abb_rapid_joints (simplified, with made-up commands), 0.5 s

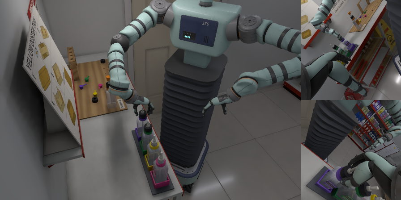R joints 69 29 -66 56 146 -104 -65, 485 -83 173, 0 1 -100, -66 75 1, 41, tips 12 12 105, 18 66 106, 3 66 105. L joints 65 85 -90 131 78 -30 14, 337 211 182, 0 0 -100, -50 87 0, 81, tips 13 10 103, 18 -89 104, 3 -90 105. Torso joints 402. Base. Camera 1122 280 879, -68 -35 -65, -47 89 1
T_ROB_R: MoveAbsJ [69.4,29.4,-66.0,55.6,145.7,-103.9,-65.0], v10, fine, tool0;
T_ROB_R: g_MoveTo 40.9;
T_ROB_R: Set_thumb [12.4,12.5,104.8];
T_ROB_R: Set_index [18.2,66.1,105.8];
T_ROB_R: Set_middle [3.1,65.8,105.1];
T_ROB_L: MoveAbsJ [65.2,85.3,-90.5,131.1,78.0,-30.3,13.7], v10, fine, tool0;
T_ROB_L: g_MoveTo 80.6;
T_ROB_L: Set_thumb [12.7,10.3,103.3];
T_ROB_L: Set_index [17.8,-89.0,104.3];
T_ROB_L: Set_middle [3.5,-89.5,105.2];
Set_torso [402.1];
Set_base [0.0,0.0,0.0];

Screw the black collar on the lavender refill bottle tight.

T_ROB_R: MoveAbsJ [69.5,29.3,-66.0,55.3,145.5,-103.4,-64.6], v10, fine, tool0;
T_ROB_R: g_MoveTo 29.4;
T_ROB_R: Set_thumb [12.4,19.1,104.8];
T_ROB_R: Set_index [18.2,60.1,105.8];
T_ROB_R: Set_middle [3.1,60.8,105.1];
Set_base [0.1,0.1,0.0];
